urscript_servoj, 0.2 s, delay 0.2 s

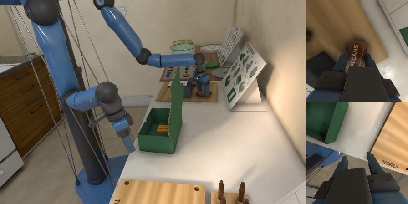R joints 23 -5 120 5 -106 -64, 401 -332 922, 18 2 -98, 66 -74 10, 60. L joints 10 23 67 -6 -84 39, 590 326 832, 10 12 -99, 75 -66 0, 54. Torso joints 742. Base. Camera 753 -875 1426, -35 81 -47, 94 33 -11
servoj([0.4072, -0.0948, 2.1000, 0.0913, -1.8487, -1.1083]) # right
rq_move(92) # right
servoj([0.1710, 0.4047, 1.1737, -0.0989, -1.4582, 0.6845]) # left
rq_move(109) # left
set_torso([0.742])
set_base([0.000, 0.000, 0.0000])

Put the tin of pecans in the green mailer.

servoj([0.1137, 0.3219, 1.5742, -0.0982, -1.7694, 0.6489]) # left
rq_move(136) # left
